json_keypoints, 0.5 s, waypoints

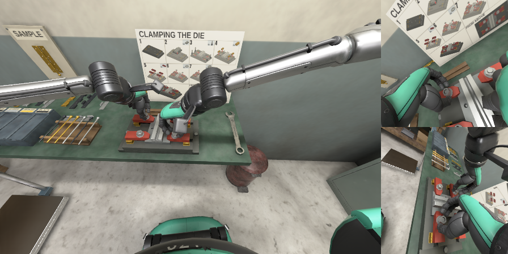R 412 19 86, 1 -1 -100, 55 84 0, 25, tips 15 27 124, 24 67 125, 6 67 125, -10 40 64, -21 40 56. L 512 130 87, 0 0 -100, -100 1 0, 24, tips 15 -28 124, 24 -66 125, 6 -67 125, -10 -40 61, -21 -40 56. Base. Camera 143 -8 428, 64 -7 -76, -9 -100 1
{"right": {"points": [411.5, 19.9, 206.3, 399.8, 0.0, 86.4, 424.5, 38.1, 86.2], "thumb": [14.6, 26.7, 124.2], "index": [24.0, 66.9, 124.8], "middle": [5.8, 67.2, 124.8], "ring": [-9.7, 39.8, 63.9], "little": [-21.4, 39.7, 56.0]}, "left": {"points": [511.1, 129.6, 206.7, 489.7, 129.9, 86.6, 533.5, 129.6, 86.8], "thumb": [15.3, -27.6, 123.8], "index": [23.9, -66.2, 125.1], "middle": [6.3, -66.6, 125.4], "ring": [-10.0, -40.1, 61.4], "little": [-21.5, -40.0, 56.0]}, "base": [0.0, 0.0, 0.000]}

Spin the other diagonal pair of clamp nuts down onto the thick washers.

{"right": {"points": [413.2, 18.5, 205.9, 404.0, -1.6, 85.8, 424.0, 39.3, 86.1], "thumb": [14.8, 26.9, 124.3], "index": [24.0, 66.4, 124.8], "middle": [5.8, 67.2, 124.7], "ring": [-9.7, 40.2, 66.3], "little": [-21.5, 39.6, 58.9]}, "left": {"points": [511.1, 129.0, 205.7, 489.0, 126.8, 85.6, 534.1, 133.6, 85.8], "thumb": [14.9, -26.7, 124.8], "index": [23.9, -66.7, 125.2], "middle": [6.3, -67.7, 125.4], "ring": [-9.9, -39.5, 64.4], "little": [-21.5, -40.0, 58.0]}, "base": [-0.1, 0.1, 0.000]}
